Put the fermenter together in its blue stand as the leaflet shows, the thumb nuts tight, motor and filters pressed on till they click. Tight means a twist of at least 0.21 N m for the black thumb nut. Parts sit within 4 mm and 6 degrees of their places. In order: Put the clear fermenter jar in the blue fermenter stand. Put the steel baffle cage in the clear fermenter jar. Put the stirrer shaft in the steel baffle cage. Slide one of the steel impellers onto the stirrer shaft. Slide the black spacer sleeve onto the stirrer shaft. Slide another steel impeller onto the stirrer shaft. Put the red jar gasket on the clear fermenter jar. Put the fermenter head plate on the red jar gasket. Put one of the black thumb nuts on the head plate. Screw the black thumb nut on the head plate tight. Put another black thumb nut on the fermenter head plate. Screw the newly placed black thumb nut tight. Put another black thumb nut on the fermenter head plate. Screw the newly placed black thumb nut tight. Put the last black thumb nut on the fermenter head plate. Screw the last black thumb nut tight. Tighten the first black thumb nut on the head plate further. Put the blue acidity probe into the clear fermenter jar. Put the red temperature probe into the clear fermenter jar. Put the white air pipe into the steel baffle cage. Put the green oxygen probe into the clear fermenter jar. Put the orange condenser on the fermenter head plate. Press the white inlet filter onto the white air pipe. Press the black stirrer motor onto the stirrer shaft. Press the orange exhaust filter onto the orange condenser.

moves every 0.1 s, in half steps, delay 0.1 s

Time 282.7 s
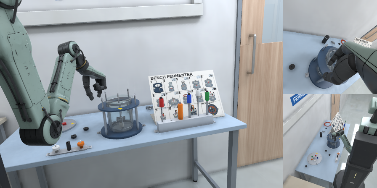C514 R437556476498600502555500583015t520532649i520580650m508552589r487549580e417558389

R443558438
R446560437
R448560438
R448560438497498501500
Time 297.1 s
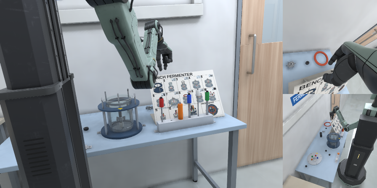C514 R532533542500600499560501580020t519529648i520584650m508553590r487548579e501532451

R459556571503506499500
R462578554503506499500
R465592542
R467598534503504499500
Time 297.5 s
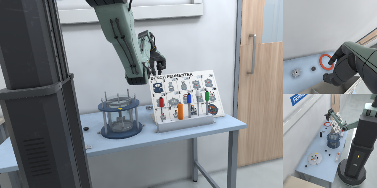C514 R523547557500600499564501577020t519529648i520584650m508553590r487548579e495528456

R468600528503504499500
R469602526503504499500
R469602526503504499500
R469600526503504499500
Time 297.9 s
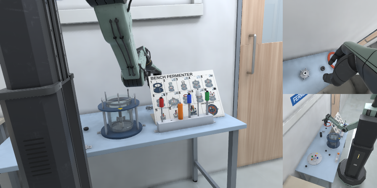C514 R516569564500600499566501575020t519529648i520584650m508553590r487548579e491530455

R470596524503504499500
R472588521503504499500
R478568515
R485548510503502499500
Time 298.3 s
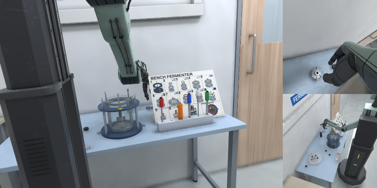C514 R510588569500600499568501573020t519529648i520584650m508553590r487548579e487527458

R493526505
hold
hold
hold
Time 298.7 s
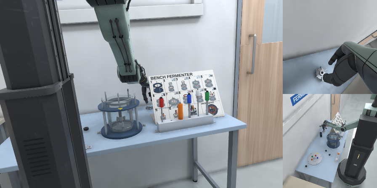C514 R509593570500600500569500572020t519529648i520584650m508553590r487548579e486525460

R500516500
R498532499
R498540499
R499542497
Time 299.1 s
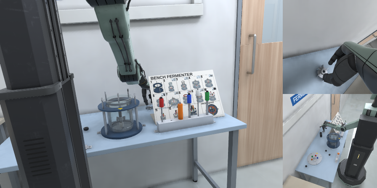C514 R508598570500600500569500572020t519529648i520584650m508553590r487548579e486525461

R501536498
R500524500
R500512500
hold
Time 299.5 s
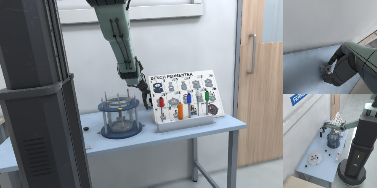C514 R508604570500600500569500572020t519528648i520584650m508553590r487548579e486522463

hold
Ri500497500
Ri501494500
Ri501494500
Rt501504500i501496499
Rt501508499i501494498m500500498r500500498
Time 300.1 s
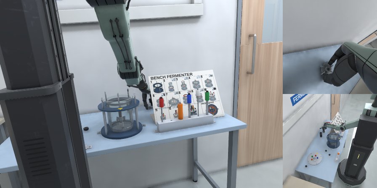C514 R508604570500600500569500572020t519528648i520581651m508553590r487548579e486522463

Rm500500496r500501497
hold
Rt501508499i500494499m500500497r500501497
Ri501492498m500500497
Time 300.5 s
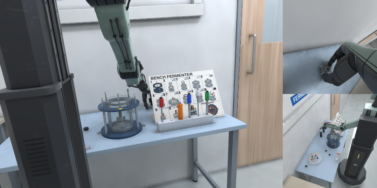C514 R508604570500600500569500572018t519529648i521580650m508553586r487549577e486522463

Rt501510498i501491498m500500497r500500497
Rt501511498i501490498m500500497
Rt501512498i501489498r500500498
Rt501513497i501488497m500500498r500501498
